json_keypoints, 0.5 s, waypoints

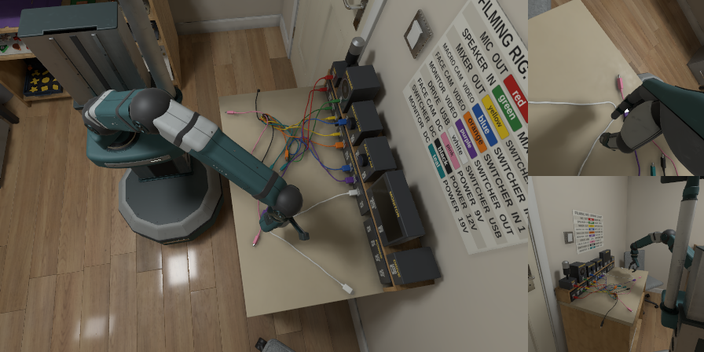R 436 483 82, -11 54 -84, 4 -84 -54, 17, tips 15 25 124, 16 69 126, 6 43 74. Base. Camera 637 352 996, -37 10 -92, 17 98 4
{"arm": {"points": [449.2, 418.9, 182.4, 435.2, 498.7, 92.0, 436.9, 468.1, 72.1], "thumb": [14.9, 24.6, 124.2], "index": [15.6, 69.1, 125.5], "middle": [6.5, 43.2, 74.0]}, "base": [0.0, 0.0, 0.000]}

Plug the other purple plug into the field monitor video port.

{"arm": {"points": [400.5, 429.0, 188.6, 392.8, 454.3, 70.1, 377.3, 421.2, 69.7], "thumb": [15.0, 24.8, 124.9], "index": [15.5, 69.1, 125.5], "middle": [6.4, 43.1, 74.4]}, "base": [0.3, 0.0, 0.000]}
